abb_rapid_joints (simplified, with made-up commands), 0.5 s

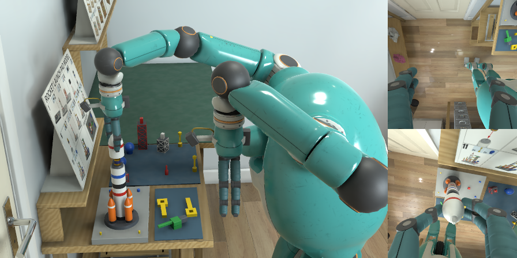R joints 123 27 -88 58 114 -92 130, 538 19 281, -1 -1 -100, 27 -96 1, 33, tips 0 -25 145, 12 25 146, -12 25 146. L joints 129 117 -79 124 -56 113 -50, 259 391 369, 0 0 -100, 0 -100 0, 126, tips 0 75 145, 12 -74 147, -12 -74 147. Torso joints 463. Base. Camera 338 1277 941, -1 -90 -44, -100 1 0
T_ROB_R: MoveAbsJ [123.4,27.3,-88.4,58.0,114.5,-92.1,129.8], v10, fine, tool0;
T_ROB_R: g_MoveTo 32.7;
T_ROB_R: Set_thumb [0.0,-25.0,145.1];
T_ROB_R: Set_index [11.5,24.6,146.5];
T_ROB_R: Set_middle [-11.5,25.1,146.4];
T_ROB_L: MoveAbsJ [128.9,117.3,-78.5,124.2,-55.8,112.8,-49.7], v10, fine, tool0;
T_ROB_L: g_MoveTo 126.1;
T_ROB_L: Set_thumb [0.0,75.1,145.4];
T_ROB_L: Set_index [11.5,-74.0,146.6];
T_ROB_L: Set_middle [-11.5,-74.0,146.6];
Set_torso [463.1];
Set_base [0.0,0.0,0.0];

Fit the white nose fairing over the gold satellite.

T_ROB_R: MoveAbsJ [122.7,27.4,-88.5,58.9,114.0,-91.3,130.2], v20, fine, tool0;
T_ROB_R: g_MoveTo 17.6;
T_ROB_R: Set_thumb [0.0,-11.9,141.0];
T_ROB_R: Set_index [11.5,15.4,144.3];
T_ROB_R: Set_middle [-11.5,14.0,143.4];
Set_base [0.0,-0.2,0.0];
